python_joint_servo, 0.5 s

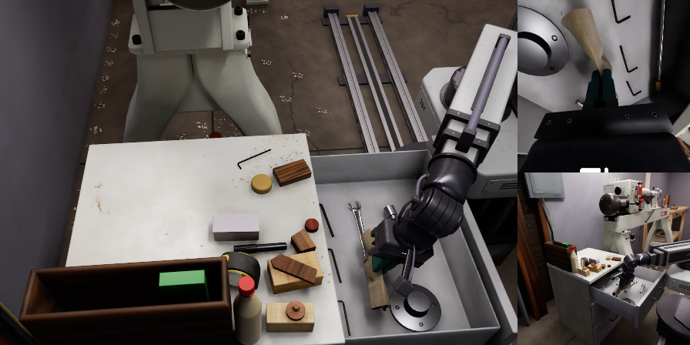R joints -57 24 24 -17 -82 -22, 350 368 550, 31 -5 -95, 94 -16 32, 3. Torso joints 253. Base. Camera 620 808 1383, -5 -63 -77, -100 7 0
arm.servo_j([-0.998, 0.024, 0.024, -0.294, -1.439, -0.385])
arm.gripper.move(0.003)
torso.move(0.253)
base.move(0.000, 0.000, 0.000)

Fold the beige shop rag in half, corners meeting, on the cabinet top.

arm.servo_j([-0.999, 0.024, 0.024, -0.295, -1.439, -0.385])
arm.gripper.move(0.000)
